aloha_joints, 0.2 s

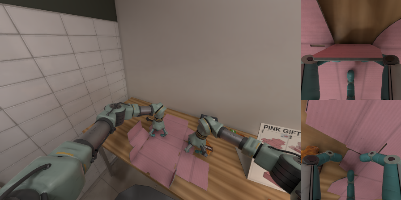R joints 73 19 -88 75 -127 89 127, 567 -63 811, 2 14 -99, 13 98 14, 46, tips 0 -31 133, 27 16 133, -27 15 133. L joints 79 23 -98 63 -120 88 38, 606 177 802, 0 0 -100, 92 39 0, 45, tips 0 31 132, 27 -15 132, -26 -15 132. Torso joints 369. Base. Camera 111 34 1426, 79 32 -53, 38 -93 0
[1.372, 0.395, -1.715, 1.096, -2.093, 1.537, 0.672, 0.32, 0.000, 0.031, 0.132, 0.027, -0.015, 0.132, -0.026, -0.015, 0.132, 1.282, 0.334, -1.542, 1.300, -2.213, 1.557, 2.212, 0.33, 0.000, -0.031, 0.133, 0.027, 0.016, 0.133, -0.027, 0.015, 0.133, 0.369, 0.000, 0.000, 0.000]

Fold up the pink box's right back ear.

[1.348, 0.382, -1.714, 1.059, -2.092, 1.514, 0.659, 0.32, 0.000, 0.031, 0.132, 0.027, -0.016, 0.133, -0.026, -0.015, 0.132, 1.265, 0.308, -1.543, 1.260, -2.217, 1.541, 2.205, 0.33, 0.000, -0.032, 0.133, 0.027, 0.016, 0.133, -0.027, 0.015, 0.133, 0.369, 0.000, 0.000, 0.001]
